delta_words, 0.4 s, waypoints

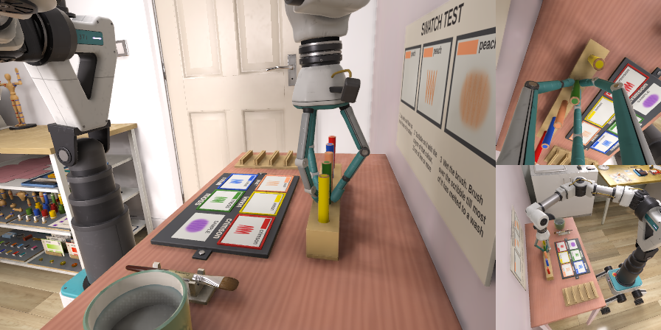R 110 204 445, 2 100 -2, -95 3 30, 10, tips 0 -15 198, 8 3 198, -9 3 198. Camera 1024, -2 31 95, 100 7 0

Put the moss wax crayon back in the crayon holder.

R right 0 tipaway 0 open 6t500496500i502502500m497502500
